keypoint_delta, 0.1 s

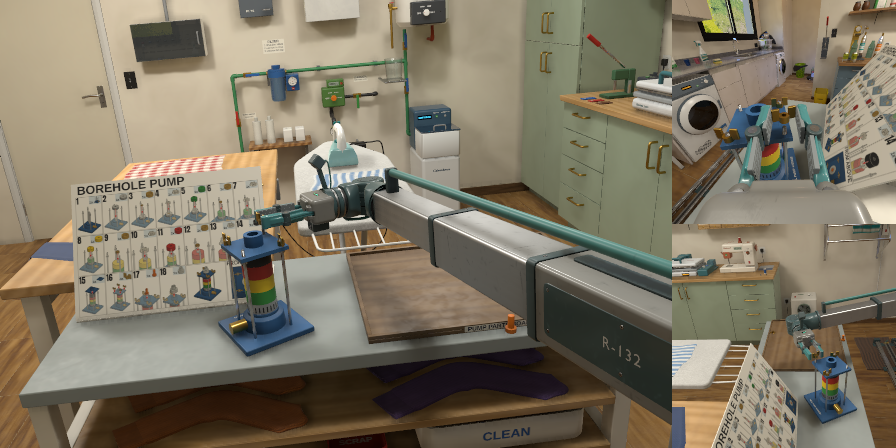R -167 368 1057, -91 0 -42, -42 0 91, 30. Camera 581, -3 35 94, 100 8 0

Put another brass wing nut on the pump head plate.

R500507500497500507503500493
